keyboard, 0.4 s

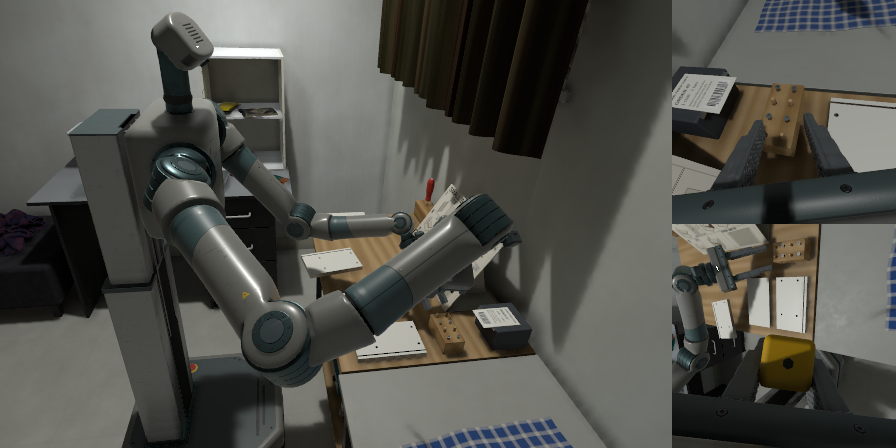R 209 516 682, -8 84 54, -1 54 -84, 42. L 331 811 968, 38 66 -65, -88 5 -47, 51. Base. Camera 909, 2 50 87, 100 -4 0

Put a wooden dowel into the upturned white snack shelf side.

R> x10 L> d4 r1 s2 q1 j2
